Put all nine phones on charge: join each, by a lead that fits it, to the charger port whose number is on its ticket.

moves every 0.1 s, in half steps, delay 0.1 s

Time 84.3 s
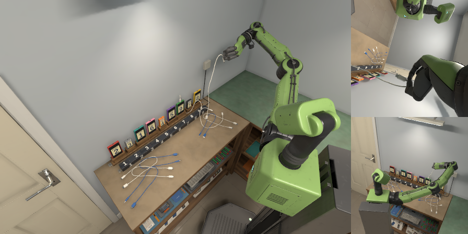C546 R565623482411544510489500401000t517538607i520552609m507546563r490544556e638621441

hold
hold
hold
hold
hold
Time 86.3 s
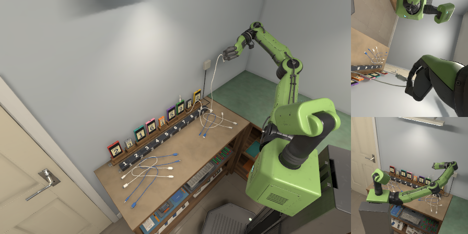C546 R565623482411544510489500401000t517538607i520552609m507546563r490544556e638621441

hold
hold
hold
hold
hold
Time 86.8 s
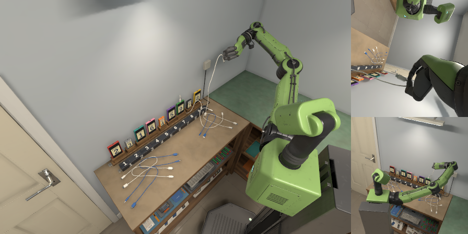C546 R565623482411544510489500401000t517538607i520552609m507546563r490544556e638621441

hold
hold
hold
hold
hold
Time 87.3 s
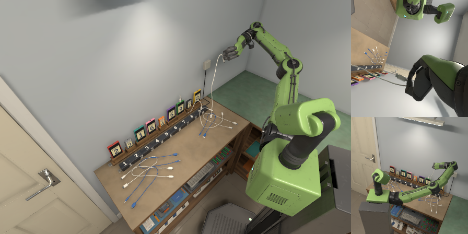C546 R565623482411544510489500401000t517538607i520552609m507546563r490544556e638621441

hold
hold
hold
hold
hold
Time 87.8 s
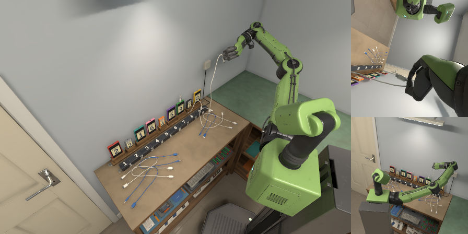C546 R565623482411544510489500401000t517538607i520552609m507546563r490544556e638621441

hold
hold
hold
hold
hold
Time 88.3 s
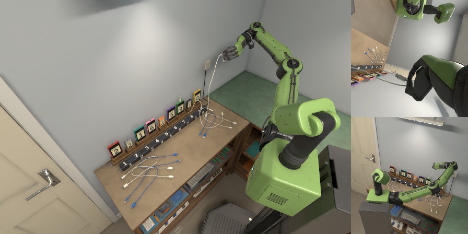C546 R565623482411544510489500401000t517538607i520552609m507546563r490544556e638621441

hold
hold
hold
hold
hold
